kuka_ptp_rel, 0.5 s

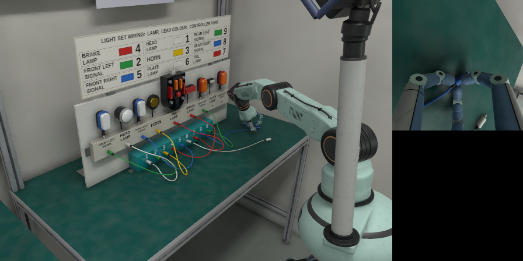R joints 30 73 32 -28 69 160, 517 -470 7, -25 -44 -86, -97 4 26, 14, tips 0 -14 133, 15 8 133, -13 7 133. Torso joints 254. Base. Camera -205 989 774, 54 -71 -44, -79 -62 2

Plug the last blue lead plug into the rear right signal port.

PTP_REL {A1 0.01, A2 -0.09, A3 0.16, A4 -0.01, A5 -0.08, A6 0.03}
GRIP(0.0)
SET_thumb({thumb_x 0.0, thumb_y 2.7, thumb_z -2.7})
SET_index({index_x -2.6, index_y -2.1, index_z -3.4})
SET_middle({middle_x 4.3, middle_y -2.7, middle_z -3.6})
